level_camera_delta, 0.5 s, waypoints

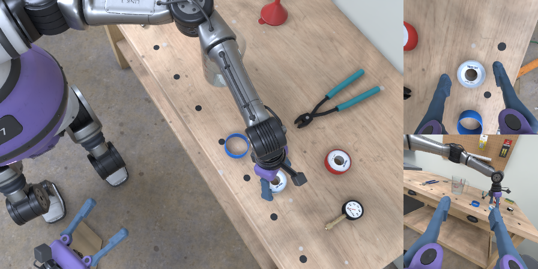R -198 812 141, 64 0 77, 77 0 -64, 80. L 189 944 267, 26 95 -16, -51 0 -86, 86. Camera 984, 0 93 38, 100 0 0

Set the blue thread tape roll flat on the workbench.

R500500500500500500500 L466419519
